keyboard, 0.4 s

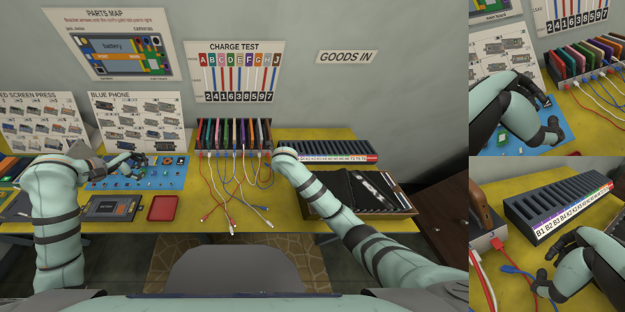R 185 564 394, -33 88 34, 92 21 34, 8, tips 15 25 90, 15 54 91, 5 36 62. L -285 430 279, 57 82 3, 5 0 -100, 14, tips 14 -21 91, 14 -58 91, 6 -37 62. Base. Head 0 49. Camera 1442, 0 79 62, 100 0 0

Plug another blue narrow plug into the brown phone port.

R> a7 f34 w8 i4 q4 l10
